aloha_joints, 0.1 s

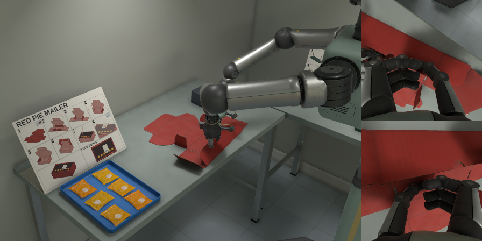R joints 79 16 -117 67 -42 13 55, 588 -36 15, 0 35 -94, -1 94 35, 0, tips 0 1 143, 23 11 108, 0 11 108, -23 11 108. L joints 79 32 -107 93 -53 -7 76, 526 94 50, 7 -25 -97, -29 92 -26, 0, tips 0 -3 143, 23 -11 108, 0 -11 108, -23 -11 108. Torso joints 815. Base. Camera -124 1383 1051, 46 -72 -52, -84 -55 2
[1.376, 0.554, -1.869, 1.615, -0.924, -0.114, 1.319, 0.00, 0.000, -0.003, 0.143, 0.023, -0.011, 0.108, 0.000, -0.011, 0.108, -0.023, -0.011, 0.108, 1.383, 0.288, -2.038, 1.174, -0.727, 0.232, 0.961, 0.00, 0.000, 0.001, 0.143, 0.023, 0.011, 0.108, 0.000, 0.011, 0.108, -0.023, 0.011, 0.108, 0.815, 0.000, 0.000, 0.000]

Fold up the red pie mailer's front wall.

[1.382, 0.625, -1.862, 1.729, -0.960, -0.172, 1.398, 0.00, 0.000, -0.001, 0.145, 0.023, -0.011, 0.108, 0.000, -0.012, 0.109, -0.023, -0.011, 0.108, 1.360, 0.273, -2.051, 1.145, -0.724, 0.233, 0.955, 0.18, 0.000, -0.030, 0.153, 0.023, 0.011, 0.109, 0.000, 0.011, 0.108, -0.023, 0.011, 0.109, 0.814, 0.000, 0.000, 0.000]
